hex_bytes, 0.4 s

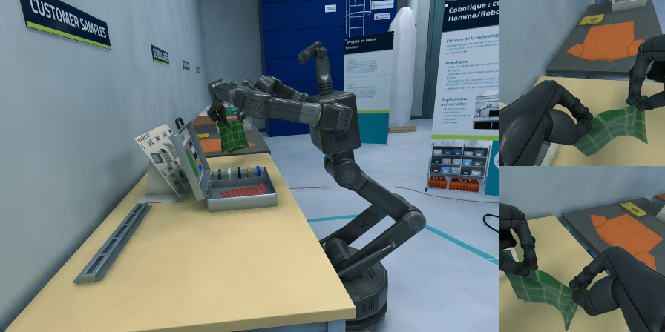R -63 196 1650, -31 93 -22, -61 -2 79, 0, tips 15 35 124, 26 47 125, 8 51 125, -11 43 56, -22 42 51. L -142 198 1589, 28 93 24, 61 2 -79, 0, tips 16 -39 125, 24 -50 126, 8 -51 124, -10 -43 56, -22 -42 51. Base. Camera 1245, -2 26 96, 100 7 0

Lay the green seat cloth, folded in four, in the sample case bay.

B4A57F95E8F680E5B1FFF8008008008008008008008008008008008008008008004CDB7C6BD8FB80B5B4FFF800800800800800800800800800800800800800800800800800800
